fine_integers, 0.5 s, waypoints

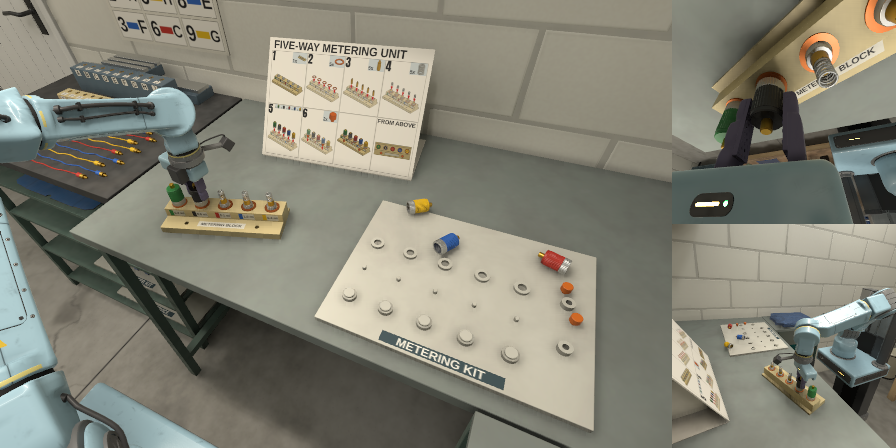R 563 248 76, 0 0 -100, -15 -99 0, 28. Base. Camera 118 -313 599, 63 33 -70, 42 -91 -5
56324,24842,7649,31329,-2306,51,2821,0,0,0

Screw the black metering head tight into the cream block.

56135,24884,7648,31088,-4437,52,3837,-1,11,1
